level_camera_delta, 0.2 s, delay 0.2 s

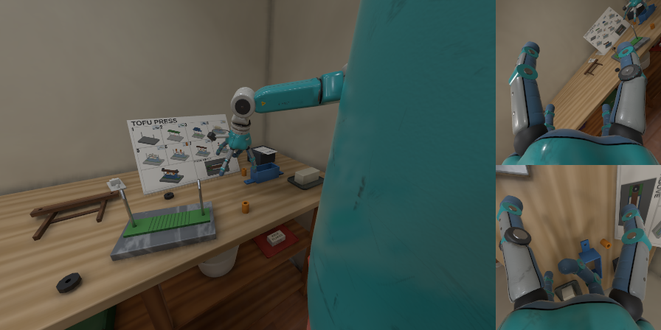R -44 224 552, -16 95 28, 46 -18 87, 57, tips 0 -88 114, 77 0 121, 0 -17 79, -77 0 121. L -391 -28 -234, -11 7 99, 99 -5 11, 126, tips 0 73 123, 73 0 123, 0 -73 123, -73 0 123. Base. Head -60 23. Camera 361, 0 40 92, 100 0 0

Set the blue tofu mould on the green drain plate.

R524503524500549521499t500500500i500500500m500500500r500500500 L500500500 B500500500 E501500
